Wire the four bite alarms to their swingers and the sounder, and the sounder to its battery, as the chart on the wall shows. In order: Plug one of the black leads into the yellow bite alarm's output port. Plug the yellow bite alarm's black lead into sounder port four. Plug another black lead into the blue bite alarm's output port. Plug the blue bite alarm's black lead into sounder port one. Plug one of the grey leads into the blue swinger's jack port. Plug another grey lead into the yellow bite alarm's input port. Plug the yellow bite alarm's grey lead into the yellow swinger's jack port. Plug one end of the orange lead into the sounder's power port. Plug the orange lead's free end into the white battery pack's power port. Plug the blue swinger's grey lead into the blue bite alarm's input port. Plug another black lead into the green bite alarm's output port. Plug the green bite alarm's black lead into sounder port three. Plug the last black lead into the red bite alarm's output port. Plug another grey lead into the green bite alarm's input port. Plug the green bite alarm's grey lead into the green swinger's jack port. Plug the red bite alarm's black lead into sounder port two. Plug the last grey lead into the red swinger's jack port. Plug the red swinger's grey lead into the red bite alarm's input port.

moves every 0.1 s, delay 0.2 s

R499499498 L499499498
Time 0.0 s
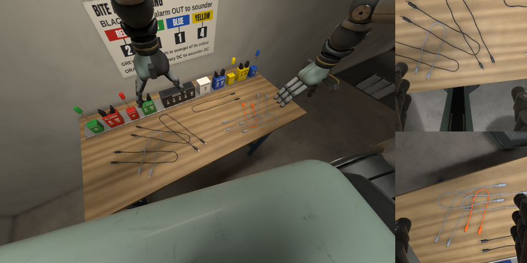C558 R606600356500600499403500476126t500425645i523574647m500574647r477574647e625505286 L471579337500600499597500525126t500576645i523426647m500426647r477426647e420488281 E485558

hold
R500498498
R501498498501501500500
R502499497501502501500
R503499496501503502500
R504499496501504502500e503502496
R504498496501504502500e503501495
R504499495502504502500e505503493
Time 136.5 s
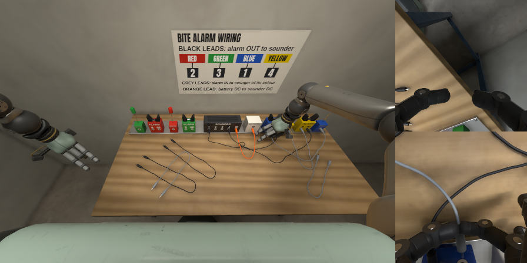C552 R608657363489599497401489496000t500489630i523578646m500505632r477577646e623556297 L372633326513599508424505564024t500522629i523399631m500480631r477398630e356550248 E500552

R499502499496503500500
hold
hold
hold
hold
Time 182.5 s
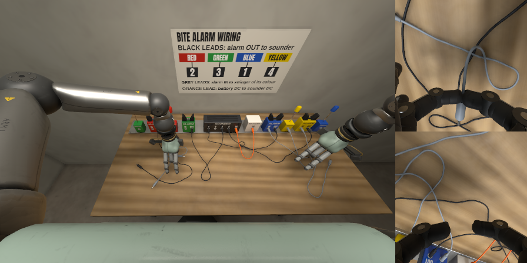C552 R630633326486599509424495436024t500478629i523602630m500520630r477603629e646550248 L476647330508599491502509600000t500510628i523420645m500494631r477423645e405547315 E500552

L505500517500469502500
L505500517500469502500
L505500517499469501500e509503504
L505500517499469500500
L505500517500468500500
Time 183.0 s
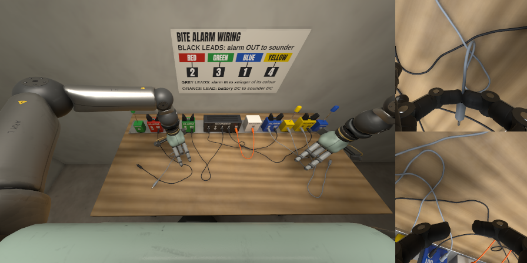C552 R630633326486599509424495436024t500478629i523602630m500520630r477603629e646550247 L479648339509599495447509584000t500510628i523420645m500494631r477423645e408551317 E500552

L505500516499469501500
L505500517499469500500
L505500517499469500500e511500504
L505500517499470500500e514493506
L505501517499471500500
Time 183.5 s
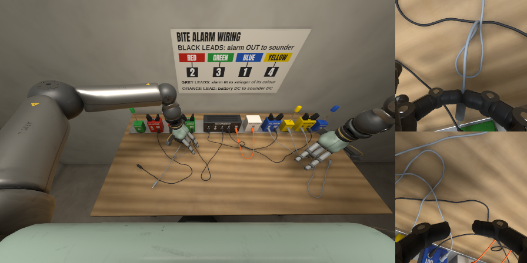C552 R630633326486599509424495436024t500478629i523602630m500520630r477603629e646550247 L483648349511599498409510539000t500510628i523420645m500494631r477423645e413553318 E500552

L503507518500477500500
L501513518500485500500
L500516517500492500500
L499515513t500488493i500501500m500519487r500501500
L499509507t500492495i500502501m500514491r500503501
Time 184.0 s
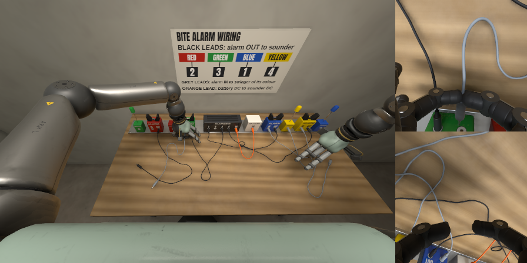C552 R630633326486599509424495436024t500478629i523602630m500520630r477603629e646550247 L485653360510599500401510503000t500510628i523420645m500494631r477423645e420556320 E500552

L499502502t500493496m500512492r500501501
Li500502501m500512492
Li500501500r500499500
hold
hold
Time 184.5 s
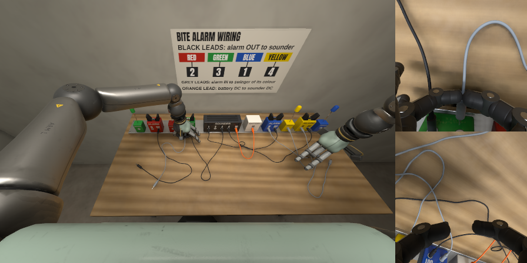C552 R630633326486599509424495436024t500478629i523602630m500520630r477603629e646550247 L485655362510599501401510503000t500511629i523423646m500494631r477424646e421557321 E500552

hold
hold
L499495503499498499500
L499492507497497499500
L499495507498498500500
L499500506
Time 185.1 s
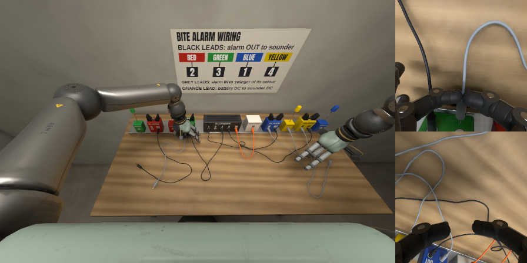C552 R630633326486599509424495436024t500478629i523602630m500520630r477603629e646550247 L485654363511599500401511501000t500511629i523423645m500494631r477424646e422557321 E500552

L498501506
L498499506501499500500
L499496506501500500500
L500495508501502499500t500491494m500515490r500499499
L499496510502502499500t500490493m500517488
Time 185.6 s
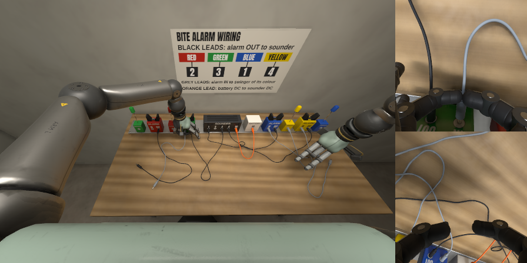C552 R630633326486599509424495436024t500478629i523602630m500520630r477603629e646550247 L484654367510599499401510499000t500511629i523423645m500494631r477424646e425557321 E500552

L498497510503501500500t500488492m500519486
L498496511505500500500t500487491m500521484
L498496512508499500500t500485490m500523482
L498496510t500485489m500524481
hold
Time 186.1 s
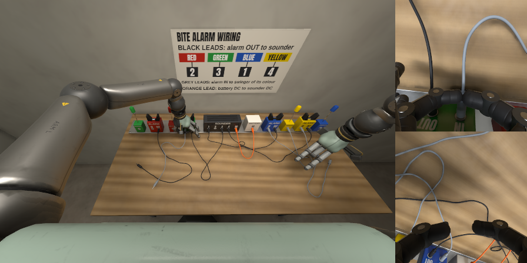C552 R630633327486599509424495436024t500478629i523602630m500520630r477603629e646550249 L484653370511599503401511502000t500511629i523423645m500494631r477423645e424557322 E500552

L500497502501500499500t500484489m500525480
L501498497500501499500
L501499496499501500500
L500498496
hold
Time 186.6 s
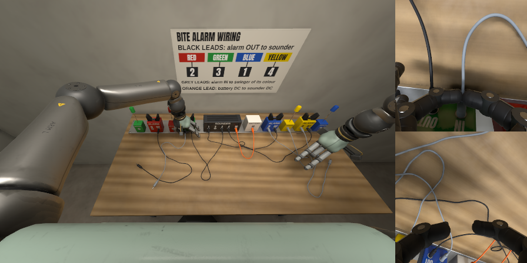C552 R630633326486599508424495436024t500478629i523602630m500520630r477603629e646550248 L485654369511599504401511503000t500510629i523423645m500494631r477423645e423557321 E500552

hold
hold
Lr500499500
Lt500490492i500493497m500516486r500493497
Lt500502497i500486492m500500495r500483491
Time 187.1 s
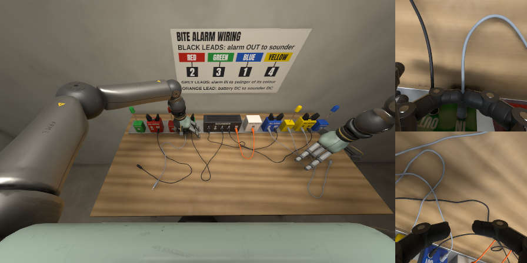C552 R630633326486599509424495436024t500478629i523602630m500520630r477603629e646550247 L485654368511599504401511503000t500510630i523423645m500494632r477422645e423556321 E500552

Lt500510500i500481488m500487499r500482488
Lt500512501i500483489m500485500r500483488
L499499499t500511501i500488492m500486502r500489491
Lt500505500i500493494m500494501
hold
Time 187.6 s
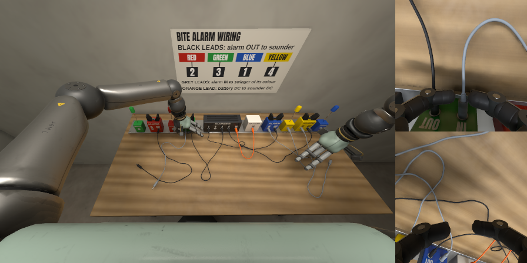C552 R630633326486599509424495436024t500478629i523602630m500520630r477603629e646550247 L485653368511599504401511503021t500520629i523400632m500481631r477400632e423556321 E500552

Li500497497
hold
Li500496496
Li500496496
L499497498
L499489493500501500500
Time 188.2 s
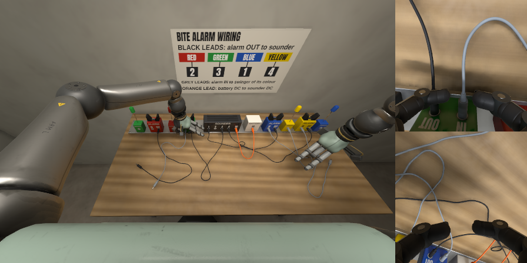C552 R630633326486599509424495436024t500478629i523602630m500520630r477603629e646550247 L485653368511599504401511503025t500522629i523400632m500480631r477398629e423556321 E500552

L498481487500503500500
L495480481500512500500e488484497
L492485476501521500500
L490492477501527500500
L489498480501529500500
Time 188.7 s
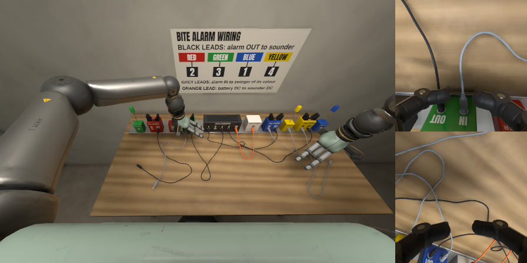C552 R630633326486599509424495436024t500478629i523602630m500520630r477603629e646550247 L483646361511599503403510521025t500522629i523400632m500480631r477398629e416550319 E500552

L489501481501529500500
L490501480501529500500
L490500480501530500500
L489500480501530499500e490491495
Re500498503 L489500480500529499500
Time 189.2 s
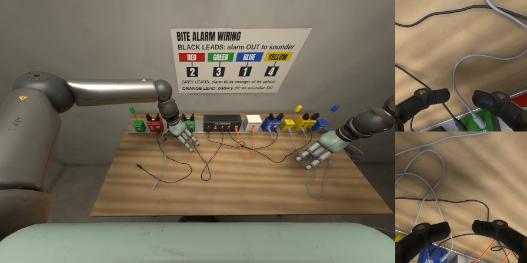C552 R630633326486599509424495436024t500478629i523602630m500520630r477603629e646550247 L478646350512599499429509570025t500522629i523400632m500480631r477398629e409547317 E500552

L489500480500529500500
L489500481501530499500
L489502480501530499500
L490499481501529499500
L489500480500529499500
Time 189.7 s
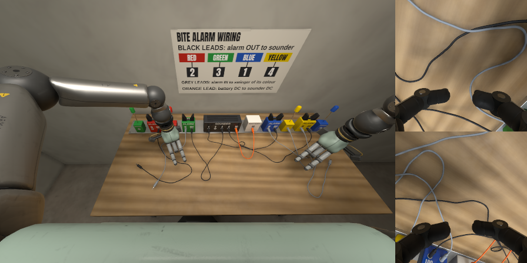C552 R630633326486599509424495436024t500478629i523602630m500520630r477603629e646550248 L472647340511599494478508597025t500522629i523400632m500480631r477398629e404543314 E500552

L489500480500530499500
L489501480500530499500
L490501480500529499500
L490500480500529498500
L489500480500530498500
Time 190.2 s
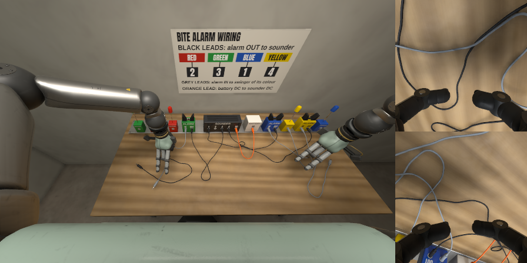C552 R630633326486599509424495436024t500478629i523602630m500520630r477603629e646550248 L467647329509599489533507594025t500522629i523400632m500480631r477398629e400540312 E500552

L489500480500530499500
L490501480500530499500
L490500481499529499500e503492500
L490500480499529499500
L490500480499530499500
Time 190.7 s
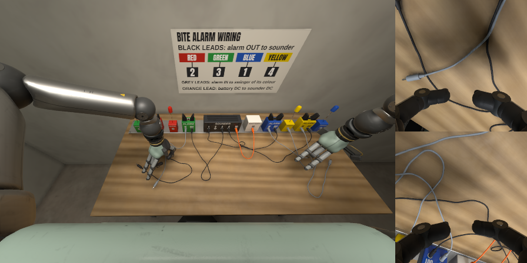C552 R630633326486599509424495436024t500478629i523602630m500520630r477603629e646550248 L461648319504599485579506561025t500522629i523400632m500480631r477398629e398537310 E500552

L489501480499530499500
L490501480499530499500
L490501480499530500500
L490501481499528500500e500505501
L491506483499524500500e498512501
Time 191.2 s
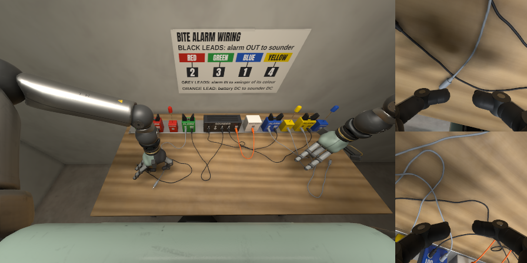C552 R630633326486599509424495436024t500478629i523602630m500520630r477603629e646550248 L456648308496599483599505509025t500522629i523400632m500480631r477398629e399535310 E500552

L493512486499519499500
L495516491500512500500e500518503
L497518495500506500500e501522503
L499512498e499516501
L499504499e499506500
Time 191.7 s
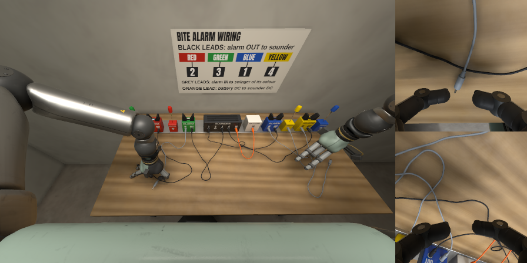C552 R630633326486599509424495436024t500478629i523602630m500520630r477603629e646550248 L453655303492598484597505478025t500522629i523400632m500480631r477398629e398543311 E500552

hold
hold
hold
hold
L497505496t500496500i500497497m500503500
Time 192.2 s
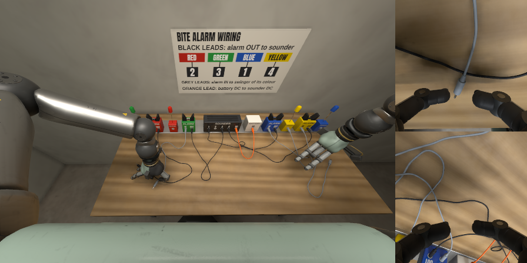C552 R630633326486599509424495436024t500478629i523602630m500520630r477603629e646550248 L453656303492598484598505478025t500522629i523400632m500480631r477398629e398545311 E500552

L495511493t500497499i500498498m500505498r500501501
L496515494t500499500i500497497m500501500r500499500
L498515498t500500499i500497497m500502499
L501512503t500496498i500499499m500508497r500504503
L503506507t500500501i500496497m500501500r500501500
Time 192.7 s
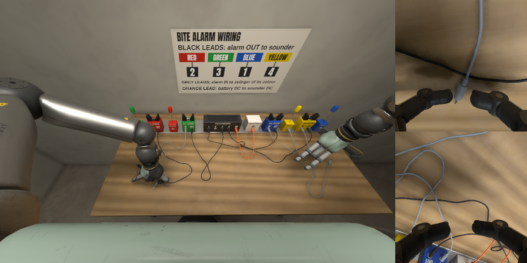C552 R630633326486599509424495436024t500478629i523602630m500520630r477603629e646550248 L452662301492598484598505478020t500520629i523401632m500483630r477397629e398549311 E500552

L502502505t500499500m500502500r500500501
Lt500500501m500496502r500497498
Li500496496
L499500499i500497497
L499501499t500501501
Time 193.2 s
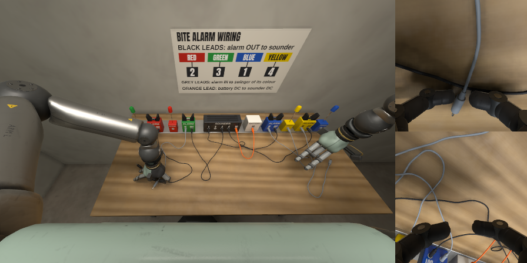C552 R630633326486599509424495436024t500478629i523602630m500520630r477603629e646550248 L453664303492598484598505478016t500518628i523399631m500484630r477397629e399550312 E500552

L499502499i500498498
L499503499
Lt500497501m500503500
Lt500496501m500505500
L498503500
Lt500502501m500505500
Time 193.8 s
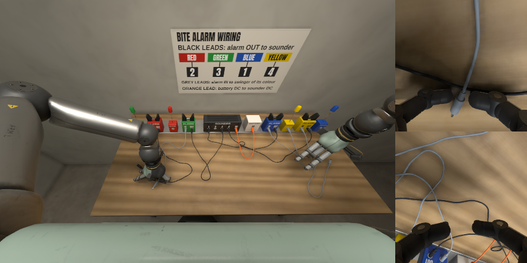C552 R630633326486599509424495436024t500478629i523602630m500520630r477603629e646550248 L453664303492598484598504478015t500517628i523401632m500484630r477397629e399550312 E500552

Lm500505500
Lm500505500
Lm500505500
Lm500505500
Lm500505500
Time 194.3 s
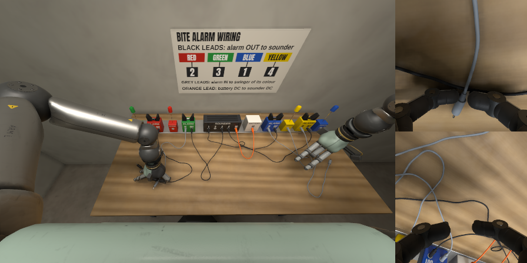C552 R630633327486599509424495436024t500478629i523602630m500520630r477603629e646550248 L453664303492598484598504478007t500517627i523401632m500492631r477397629e398551312 E500552

Lm500505500
Lt500501502m500503500
Lt500494499i500498498m500509494r500502502
Lt500496500i500500499m500505496r500503503
Lr500503503
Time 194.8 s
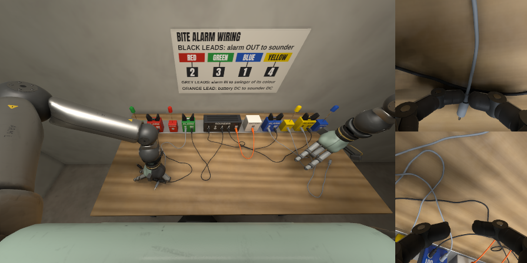C552 R630633327486599509424495436024t500478629i523602630m500520630r477603629e646550248 L453664303492598484598504478002t500517627i523401632m500497631r477397629e398551312 E500552

Lt500496500i500500499m500505497r500503502
Lt500495500i500499500m500506496r500502502
Lm500507496r500502501
Lt500494499i500501500m500508495
Li500502502m500509495
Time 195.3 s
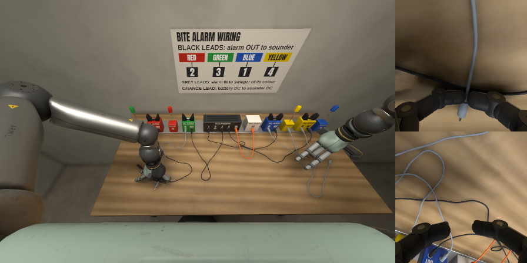C552 R630633327486599509424495436024t500478629i523602630m500520630r477603629e646550248 L453664303492598484597504478001t500516627i523402633m500497630r477403634e399550312 E500552

L497496500t500494499i500505504m500510494r500498499
L497485499t500493498i500506505m500511493
L498469499500498500500t500492497i500503502m500512492r500498498
L498453501500496500500t500491496m500513491
L496456505501489500500m500514490r500502501e486471488
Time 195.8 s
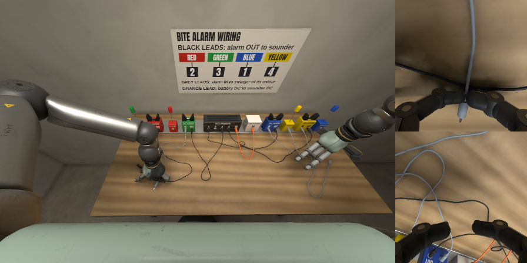C552 R630633326486599509424495436024t500478629i523602630m500520630r477603629e646550248 L453660303492598484598505479000t500515628i523406637m500497631r477405635e397546310 E500552

L491477510501479500500t500491495i500503502m500515489r500505503e485483487
L487493514500472500500t500490495i500504503m500516489r500506504e481497486
L485499516500470500500i500505503m500517488r500506504
L486500516501470500500
L487500515502470501500t500489494i500502501m500518487r500504502
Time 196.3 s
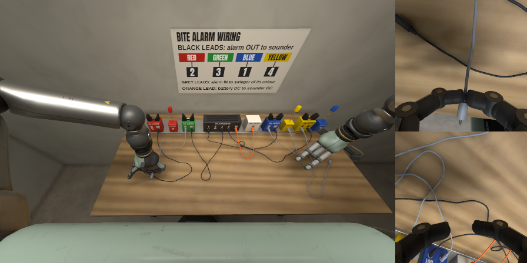C552 R630633326486599509424495436024t500478629i523602630m500520630r477603629e646550248 L449645309498599484599505514000t500514629i523409639m500497631r477410638e387539303 E500552

L487500514502471501500t500488493i500503502m500519486r500503502
L487501514501471501500
L487501515501470501500t500487492i500504502m500521484r500502501
L486501516502470501500m500521483r500503501e490503490
L486500515502470501500e492501491
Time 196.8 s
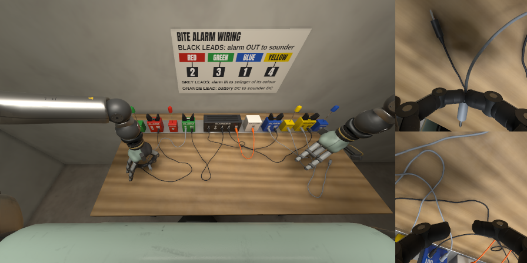C552 R630633326486599509424495436024t500478629i523602630m500520630r477603629e646550248 L442646317505599486576505565000t500514629i523414641m500497632r477414641e379542296 E500552

L487500515501470501500t500486491i500502501m500523482r500502501e492503492
L487500515501471501500e493503493
L487500514501471501500t500485490i500503502m500524480r500502502e496502495
L488500515501470501500
L487501515500470501500t500483489i500503501m500525478r500503502
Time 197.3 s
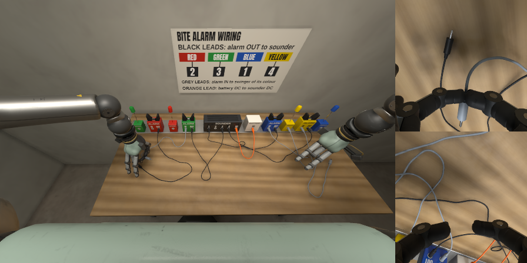C552 R630633326486599509424495436024t500478629i523602630m500520630r477603629e646550248 L436646326509599492529505596000t500514629i523418643m500498632r477418643e375543292 E500552

L487501515500470501500r500502500
L488500515500471502500
L487500515500471502500i500501501r500501500
L487500515500470501500
L487500515500470501500
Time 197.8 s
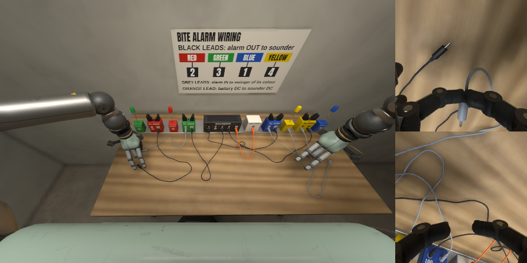C552 R630633326486599509424495436024t500478629i523602630m500520630r477603629e647550248 L429647336509600497472505596000t500513629i523421644m500498632r477421644e374545290 E500552

L488500515500471501500e501500502
L488501514500470501500e504501504
L487500515499470501500e504501505
L487500515499470501500
L488500515499471501500
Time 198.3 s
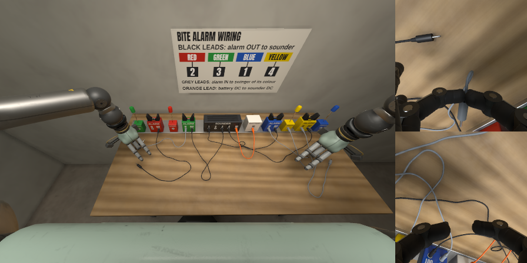C552 R630633326486599509424495436024t500478629i523602630m500520630r477603629e646550248 L423647344507600501424505565000t500513629i523422645m500498632r477421645e374546291 E500552

L488501515499471501500
L488500515500472500500
L489504515500476500500
L492510517500483500500
L496515517500490500500
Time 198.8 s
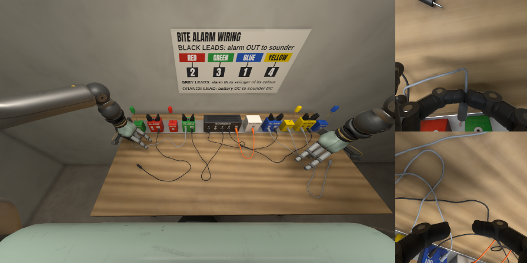C552 R630633326486599509424495436024t500478629i523602630m500520630r477603629e646550248 L416648353506600503401505516000t500513629i523422645m500498632r477421645e376549293 E500552

L498517515500496500500
L499512510
L499505504
hold
hold
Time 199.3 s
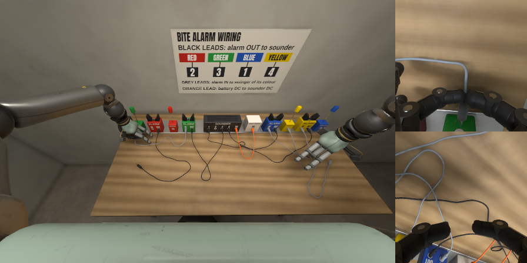C552 R630633326486599509424495436024t500478629i523602630m500520630r477603629e646550247 L415655361505600502400505502000t500513629i523422645m500498632r477421645e381553298 E500552

L499499498500499500500
hold
hold
L501497506496498500500
L503495511492497500500
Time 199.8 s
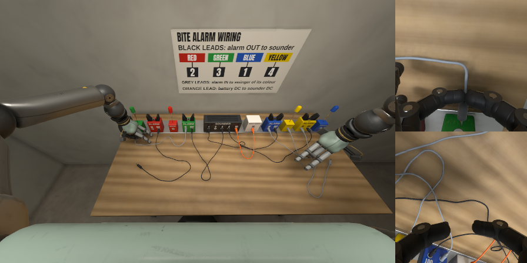C552 R630633326486599509424495436024t500478629i523602630m500520630r477603629e646550248 L414655361505600503400505502000t500513629i523422645m500498632r477421645e381553298 E500552

L503498510494498500500
L501502507
L499501505
L499498505
L499495507501502500500
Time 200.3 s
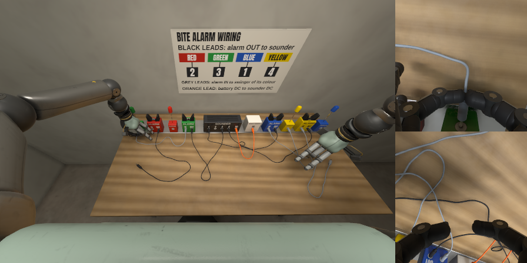C552 R630633326486599508424495436024t500478629i523602630m500520630r477603629e646550247 L415655366505600495400505498000t500513629i523422645m500498632r477421645e389553305 E500552

L500494509502503500500
L500495510504503500500
L500495512507503500500
L501495512509502499500e493494494
L502494514510500499500e492495493
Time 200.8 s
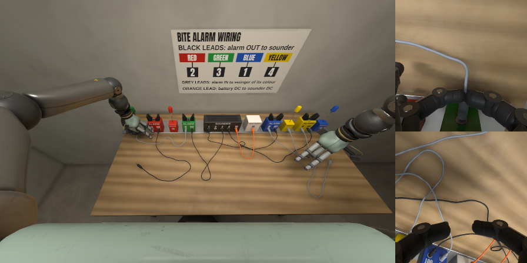C552 R630633326486599509424495436024t500478629i523602630m500520630r477603629e646550248 L415654368505600497400505502000t500513629i523422645m500497632r477421645e389553306 E500552

L501494511507500500500
L501494509
L500497504501500499500
L499499499499501500500
L499499498
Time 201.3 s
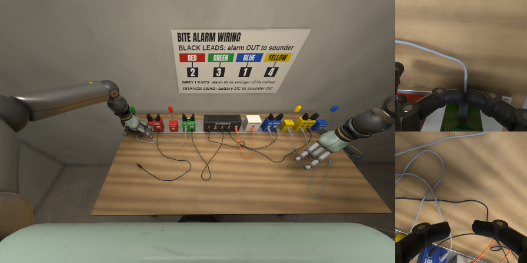C552 R630633327487599509424495436024t500478629i523602630m500520630r477603629e647550249 L415654370505600505400505503000t500513630i523422645m500497633r477421645e386552304 E500552

L500499498
hold
hold
hold
Li500500499m500525478r500501500
